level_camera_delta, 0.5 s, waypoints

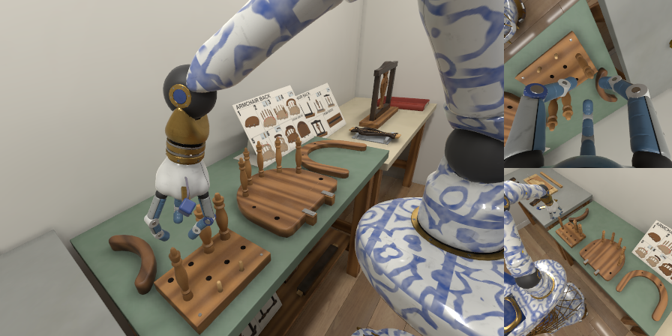R -166 310 371, -29 96 -1, -93 -28 24, 39, tips 0 -28 146, 24 14 147, -24 14 146. Base. Camera 537, -4 47 88, 100 9 0

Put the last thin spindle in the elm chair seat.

R474550499500500467499t500501500i500500500m500500500 B500500500
